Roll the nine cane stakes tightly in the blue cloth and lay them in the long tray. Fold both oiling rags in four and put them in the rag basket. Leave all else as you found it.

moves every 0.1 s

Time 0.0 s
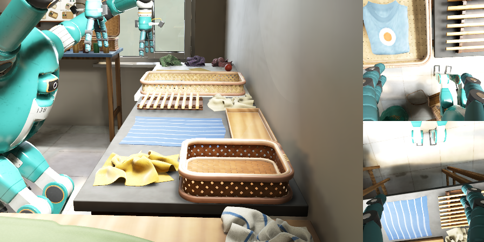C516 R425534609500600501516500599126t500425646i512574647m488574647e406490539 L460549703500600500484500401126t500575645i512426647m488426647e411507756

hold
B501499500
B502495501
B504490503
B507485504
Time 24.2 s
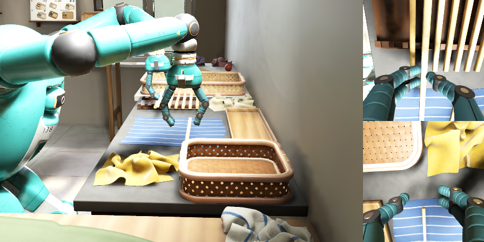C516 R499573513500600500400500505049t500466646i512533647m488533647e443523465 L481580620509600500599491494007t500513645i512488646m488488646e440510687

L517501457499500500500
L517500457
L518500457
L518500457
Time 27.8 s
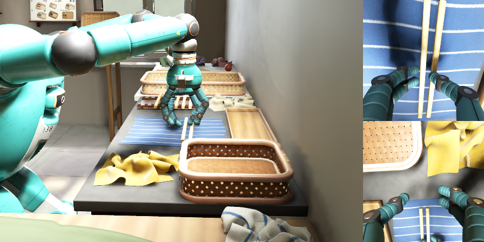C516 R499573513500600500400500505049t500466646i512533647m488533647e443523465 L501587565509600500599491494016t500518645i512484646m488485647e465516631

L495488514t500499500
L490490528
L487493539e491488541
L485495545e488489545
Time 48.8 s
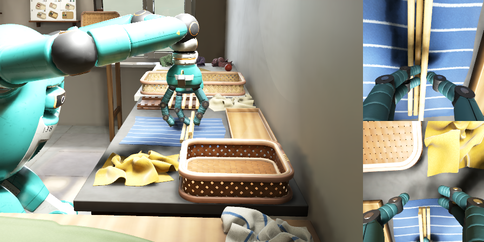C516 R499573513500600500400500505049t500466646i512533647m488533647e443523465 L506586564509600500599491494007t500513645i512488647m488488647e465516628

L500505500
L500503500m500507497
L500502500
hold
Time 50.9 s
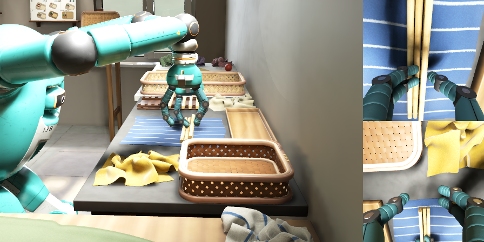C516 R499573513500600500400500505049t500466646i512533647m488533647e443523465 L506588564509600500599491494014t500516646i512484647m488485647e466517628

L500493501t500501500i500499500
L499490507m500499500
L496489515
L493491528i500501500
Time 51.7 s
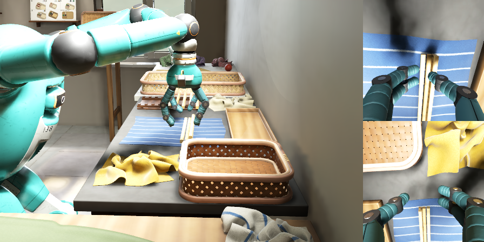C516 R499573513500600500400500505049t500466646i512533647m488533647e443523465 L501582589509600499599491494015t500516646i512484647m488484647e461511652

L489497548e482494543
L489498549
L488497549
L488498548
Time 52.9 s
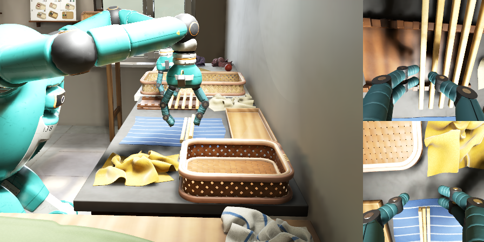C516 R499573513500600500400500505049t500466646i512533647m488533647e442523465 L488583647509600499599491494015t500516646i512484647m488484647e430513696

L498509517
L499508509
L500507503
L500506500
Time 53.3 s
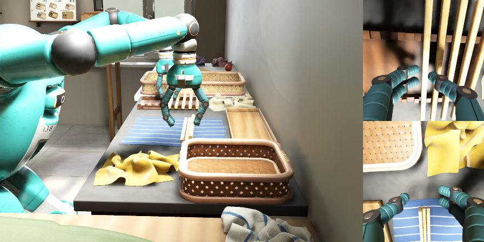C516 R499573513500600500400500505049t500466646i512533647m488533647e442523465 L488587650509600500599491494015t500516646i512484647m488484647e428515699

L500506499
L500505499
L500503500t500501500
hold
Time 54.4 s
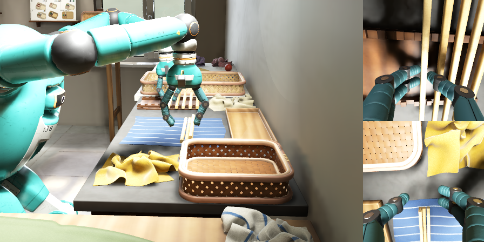C516 R499573513500600500400500505049t500466646i512533647m488533647e443523465 L488588650509600500599491494009t500514646i512488648m488487647e428515698

Lt500496498i500503498m500502499
Lt500493497i500506497m500504498
Lt500489496i500508497m500506497
hold
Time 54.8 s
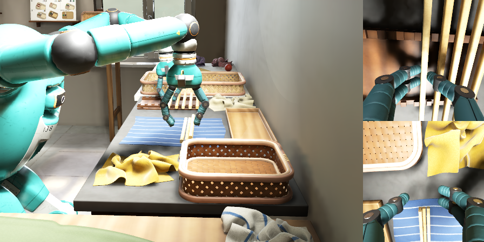C516 R499573513500600500400500505049t500466646i512533647m488533647e443523465 L488588650509600500599491494008t500513645i512488647m488488647e428515698

hold
Li500508497
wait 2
L500499500
L500497500
L500494500
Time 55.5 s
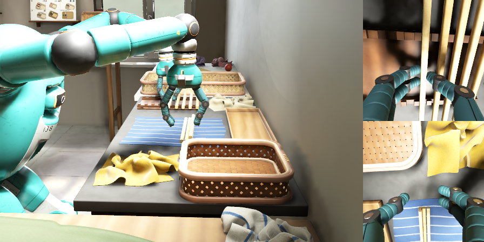C516 R499573513500600500400500505049t500466646i512533647m488533647e443523465 L488588650509600500599491494007t500513645i512488647m488488647e428515698

L500491499
L501487494
L503485488
L505485478
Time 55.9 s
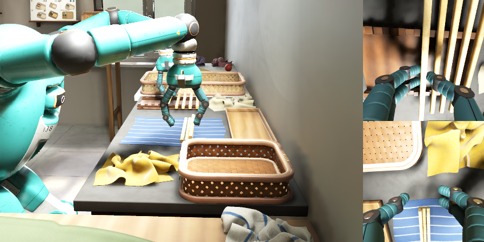C516 R499573513500600500400500505049t500466646i512533647m488533647e443523465 L488583648509600500599491494007t500513645i512488647m488488647e429514697

L506487469e518489484
L507492460
L509497455
L510500453
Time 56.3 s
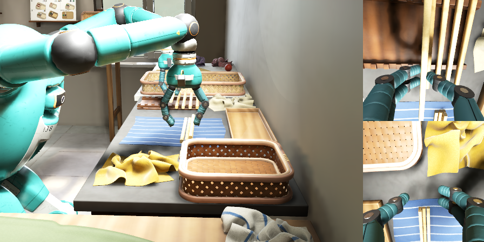C516 R499573513500600500400500505049t500466646i512533647m488533647e443523465 L491579631509600500599491494007t500513645i512488647m488488647e439510688

L510501452
L509501453e527496466
L509500452499501500500e525495463
L510500452
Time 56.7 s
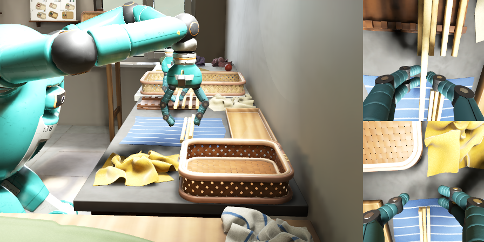C516 R499573513500600500400500505049t500466646i512533647m488533647e443523465 L495579610509600500599491494007t500513645i512488647m488488647e452509672

L510500453
L509500453
L509500453
L510500452
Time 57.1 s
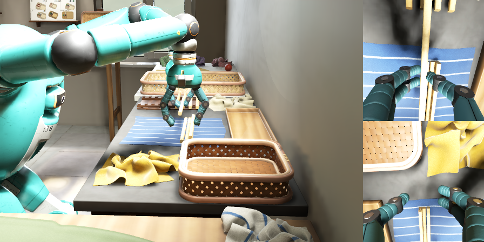C516 R499573513500600500400500505049t500466646i512533647m488533647e443523465 L500579589509600500599491493007t500513645i512488647m488488647e460510654

L510501453e511501455
L507503458
L506504465
L504506473
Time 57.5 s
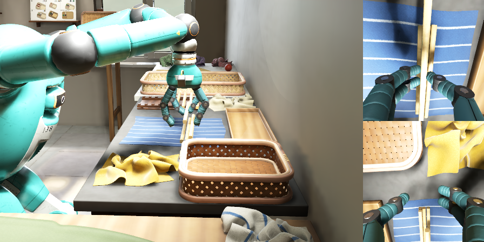C516 R499573512500600500400500505049t500466646i512533647m488533647e443523465 L503580571509600500599491494007t500513645i512488647m488488647e464511636

L502507479
L501507487t500492497m500507497
L501507494
L501507499
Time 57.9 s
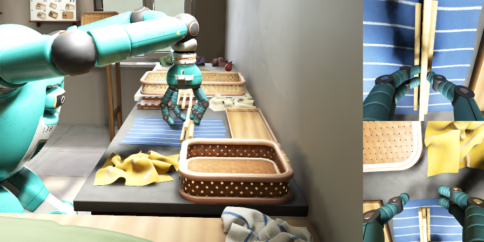C516 R499573513500600500400500505049t500466646i512533647m488533647e443523465 L504583564509600500599491494007t500513645i512488647m488488647e465514630

L500507500
L500505500
L500503500
hold
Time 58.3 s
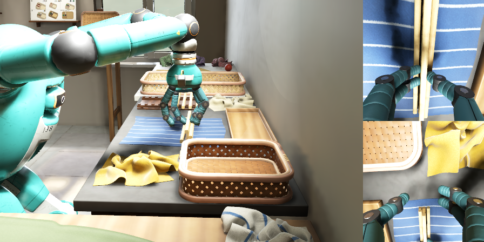C516 R499573513500600500400500505049t500466646i512533647m488533647e443523465 L504585564509600499599491494007t500513645i512488647m488488647e465515630

hold
L500500500
hold
Lt500494498i500506498m500505498
Lt500498499i500502499m500502499
Lt500501500i500499500m500499500
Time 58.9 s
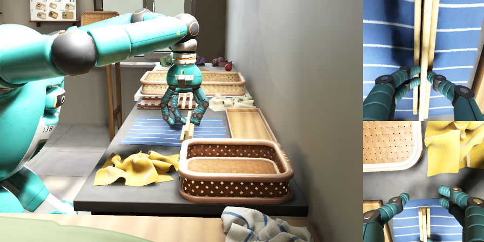C516 R499573513500600500400500505049t500466646i512533647m488533647e443523465 L504586564509600499599491494008t500514646i512488647m488488647e465515630

Lt500502500i500498500m500498500
Lt500503500i500497500m500497500
Li500497500
Lm500498500
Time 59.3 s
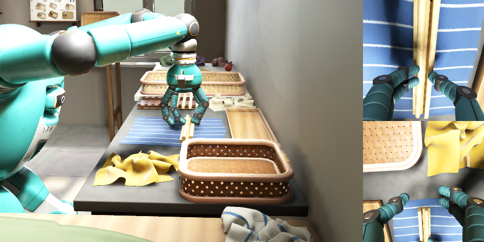C516 R499573513500600500400500505049t500466646i512533647m488533647e443523465 L504586564509600499599491494014t500517646i512485647m488485647e465515630

hold
hold
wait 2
L500497500
L500493501
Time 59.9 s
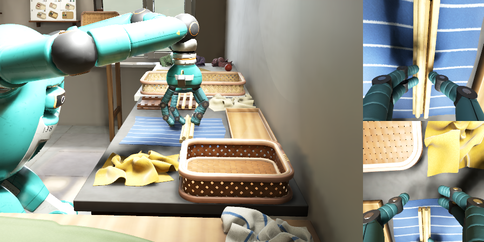C516 R499573513500600500400500505049t500466646i512533647m488533647e443523465 L504585564509600499599491493015t500517646i512484647m488484647e465515630

L499490507
L498489515500499500500
L497492528
L495496540
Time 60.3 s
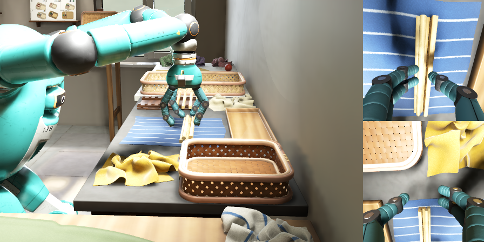C516 R499573512500600500400500505049t500466646i512533647m488533647e443523465 L503581571509600500599491494015t500517646i512484647m488484647e464512637

L494498547
L494499548
L494499549e486495542
L495499549
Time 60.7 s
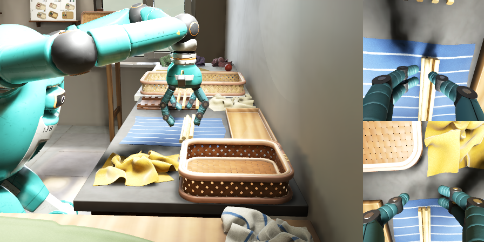C516 R499573513500600500400500505049t500466646i512533647m488533647e443523465 L500580592509600499599491494015t500517646i512484647m488484647e459510656

L494498549
L494499549
L494499549
L494499549
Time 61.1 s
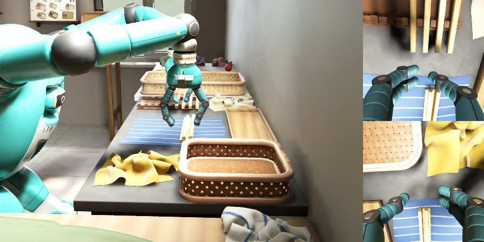C516 R499573513500600500400500505049t500466646i512533647m488533647e443523465 L498580614509600499599491494015t500517646i512484647m488484647e451510674

L495499547e475501532
L495500547e474500529
L495502544
L496505540
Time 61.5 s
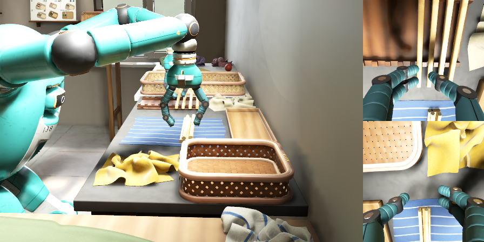C516 R499573513500600500400500505049t500466646i512533647m488533647e443523465 L496580634509600499599491494015t500517646i512484647m488484647e440511688

L497508536
L497510532501500500500
L498509524
L499509515
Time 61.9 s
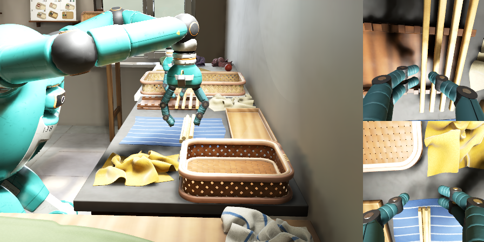C516 R499573513500600500400500505049t500466646i512533647m488533647e443523465 L494584648509600499599491494015t500517646i512484647m488484647e433514695

L500508507
L500507502
L500506500
L500506500
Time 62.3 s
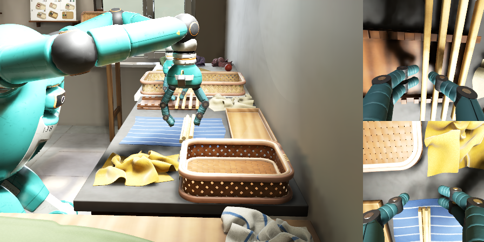C516 R499573513500600500400500505049t500466646i512533647m488533647e443523465 L494587650509600500599491494015t500517646i512484647m488484647e432515696

L500504500
L500503500t500501500
hold
hold
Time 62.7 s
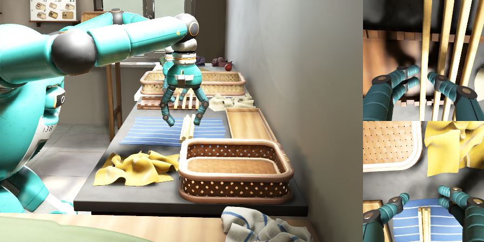C516 R499573513500600500400500505049t500466646i512533647m488533647e443523465 L494588650509600500599491494014t500515645i512484647m488484647e432516696

Lt500502501
hold
Lt500498501i500506500m500505500
Lt500496501
Lt500495500i500507499m500505500
Lt500499499i500502499m500501499
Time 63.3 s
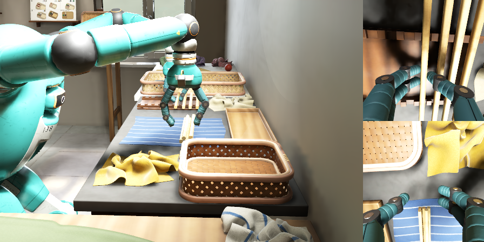C516 R499573513500600500400500505049t500466646i512533647m488533647e443523465 L494588650509600500599491494009t500514646i512488648m488488647e432516696

Lt500496498i500504498m500503499
L500501500t500492496i500507497m500506497
Lt500490496i500508497m500507497
hold
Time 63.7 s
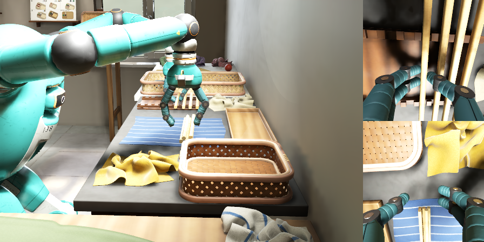C516 R499573513500600500400500505049t500466646i512533647m488533647e443523465 L494588650509600500599491494007t500513645i512488647m488488646e432516696

hold
L500498500
L500496500
L500494500
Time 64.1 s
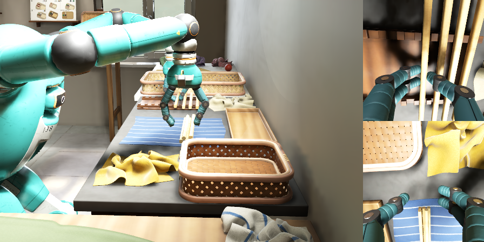C516 R499573513500600500400500505049t500466646i512533647m488533647e443523465 L494588650509600500599491494007t500513645i512488647m488488646e432516696

L500492498
L500488493
L500485487
L499486476e510490489
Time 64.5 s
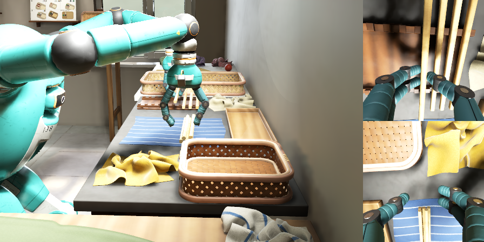C516 R499573513500600500400500505049t500466646i512533647m488533647e443523465 L494582646509600500599491494007t500513645i512488647m488488646e433514695

L499489466
L499494457
L499499453
L499500451
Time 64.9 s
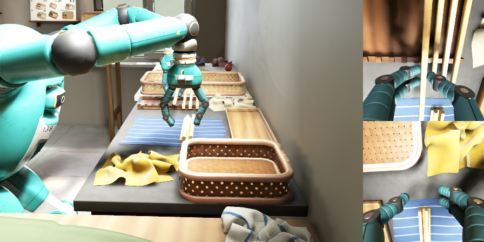C516 R499573513500600500400500505049t500466646i512533647m488533647e443523465 L494580627509600500599491494007t500513645i512488647m488488646e442511686

L499500450499501500500e525494469
L499500451e523493467
L500500451
L500500451
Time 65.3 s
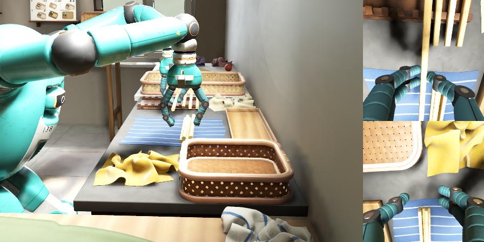C516 R499573513500600500400500505049t500466646i512533647m488533647e443523465 L493580605509600500599491494007t500513645i512488647m488488646e452509671

L499500451
L498500450
L499500451e515497458
L499501453
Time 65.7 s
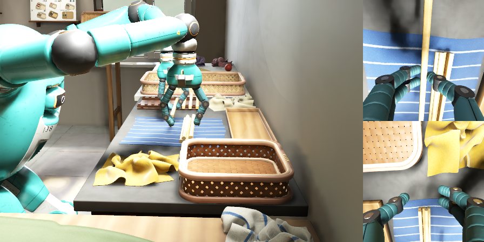C516 R499573513500600500400500505049t500466646i512533647m488533647e443523465 L493580583509600500599491494007t500513645i512488647m488488646e460508654

L499503456
L499507464
L499512472
L500514480
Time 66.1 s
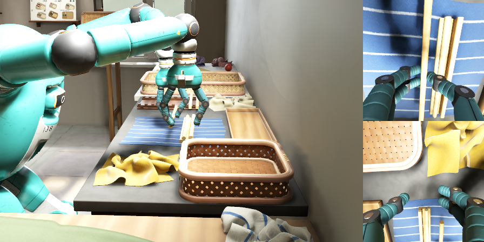C516 R499573513500600500400500505049t500466646i512533647m488533647e443523465 L492584569509600500599491494007t500513645i512488647m488488646e463510639

L500515485
L500512490
L500510495
L500508498
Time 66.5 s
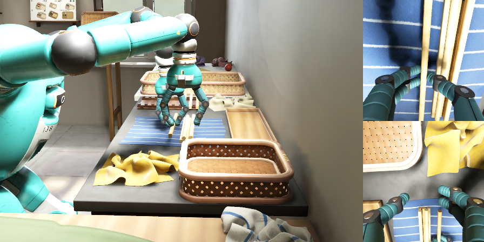C516 R499573513500600500400500505049t500466646i512533647m488533647e443523465 L492589565509600500599491494007t500513645i512488647m488488646e465513634

L500507500
L500504500
L500503500
hold
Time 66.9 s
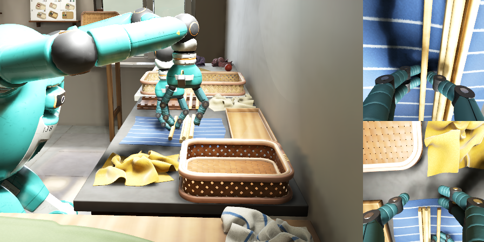C516 R499573513500600500400500505049t500466646i512533647m488533647e443523465 L492590565509600500599491494007t500513645i512488647m488488646e465514634

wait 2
Lt500496499i500504499m500503499
Lt500501500i500501500m500501500
Lt500502500i500498500m500498500
Lt500503500i500497500m500497500
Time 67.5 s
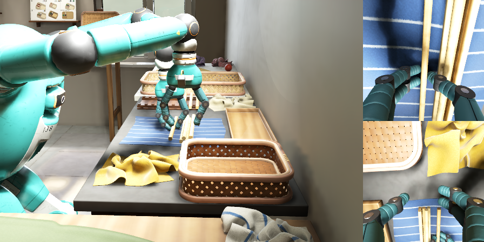C516 R499573513500600500400500505049t500466646i512533647m488533647e443523465 L492590565509600499599491494010t500515646i512488647m488488647e465514634

hold
Li500497500
Lm500499500
Lm500499500
hold
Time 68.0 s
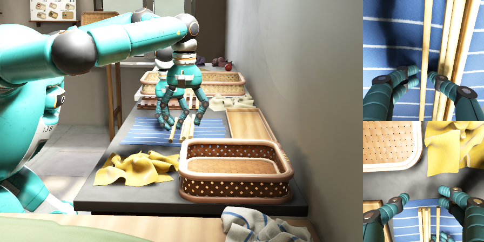C516 R499573513500600500400500505049t500466646i512533647m488533647e443523465 L492590565509600499599491494015t500517646i512484647m488485647e465514634

Li500500499
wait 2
L500497500
L500493501
L501490507
L501489515
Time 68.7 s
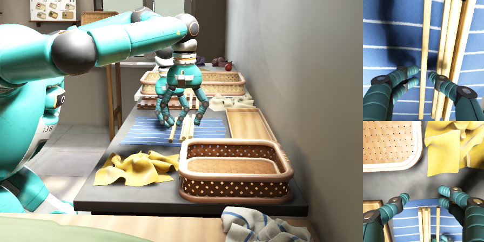C516 R499573512500600500400500505049t500466646i512533647m488533647e443523465 L492588566509600499599491494015t500517646i512484646m488485647e465513635

L502490528500499501500e495492524
L504492540e492491534
L505495546500500500500
L505495548
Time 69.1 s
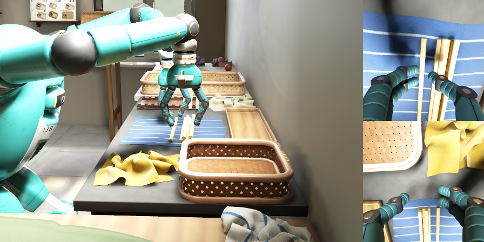C516 R499573513500600500400500505049t500466646i512533647m488533647e443523465 L494584582509600499599491494015t500517646i512484646m488485647e461510649

L505495548
L505495549
L505496549
L505496549
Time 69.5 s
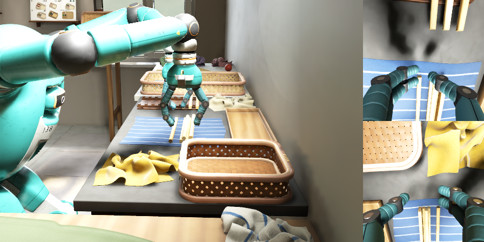C516 R499573513500600500400500505049t500466646i512533647m488533647e443523465 L496582603509600499599491494015t500517646i512484646m488485647e455510667

L505495548e481499530
L505495548501500500500e479498529
L505495547
L504497546
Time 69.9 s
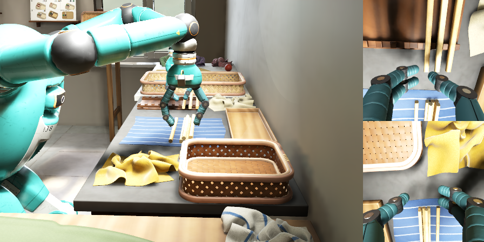C516 R499573513500600500400500505049t500466646i512533647m488533647e442523465 L498580624509600499599491494015t500517646i512484646m488485647e446511681

L504500544
L504504539
L503508536
L503510532
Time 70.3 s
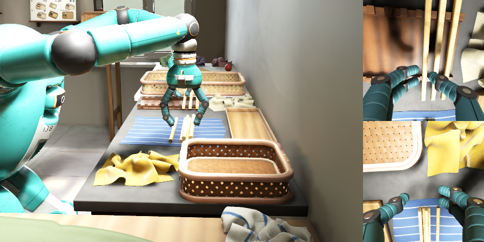C516 R499573513500600500400500505049t500466646i512533647m488533647e442523465 L500582642509600499599491494015t500517646i512484646m488485647e439514690

L502510524
L502508514
L501508507
L500507502
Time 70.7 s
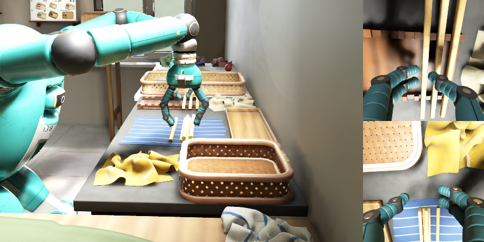C516 R499573513500600500400500505049t500466646i512533647m488533647e442523465 L501586649509600499599491494015t500517646i512484646m488485647e436516693

L500506500e501497498
L500506500e501497498
L500504499e500500500
L500503500
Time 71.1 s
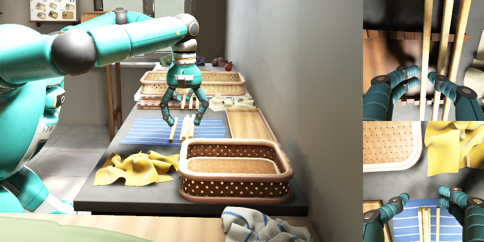C516 R499573513500600500400500505049t500466646i512533647m488533647e443523465 L501588649509600499599491494014t500516645i512484646m488485647e437515692

Lt500501500
Lt500502500
hold
hold
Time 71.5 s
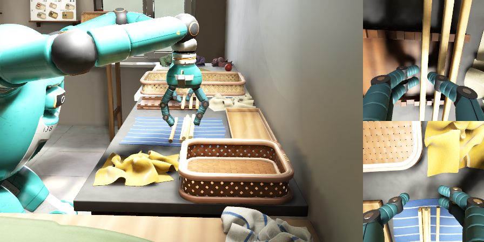C516 R499573513500600500400500505049t500466646i512533647m488533647e443523465 L501588649509600499599491494014t500515645i512484646m488485647e437515692

Lt500502501m500501500
Lt500497501i500504500m500505500
hold
Lt500496500i500504500m500505500
